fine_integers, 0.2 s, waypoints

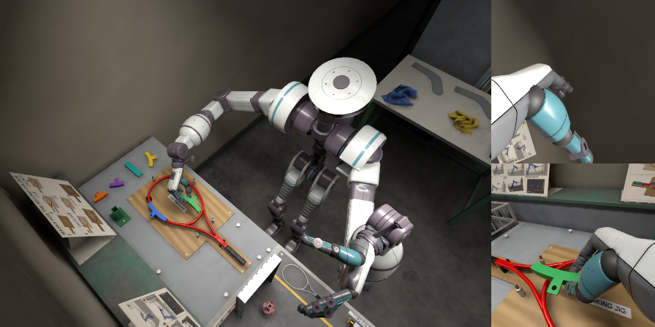R 564 -372 125, -5 55 -83, 99 11 1, 4, tips 21 41 153, 24 76 155, 9 56 78. L 714 323 905, 69 -71 16, -71 -63 31, 119, tips 21 14 152, 30 -130 154, 6 -130 154. Base. Camera 961 322 1596, -44 -35 -83, -68 73 5
56369,-37195,12456,-17715,-19815,-5486,447,2139,4090,15262,2365,7582,15470,857,5572,7848,71369,32337,90514,15947,-3928,16332,11900,2138,1352,15194,2993,-12957,15361,579,-13007,15449,0,0,0

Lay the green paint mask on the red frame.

49841,-45855,10445,-17821,-19709,-5362,0,2439,5290,14962,2570,6283,15069,852,5540,7872,71401,32353,90511,15991,-3902,16303,11900,2133,1348,15195,2993,-12954,15362,579,-13005,15450,-48,-20,0
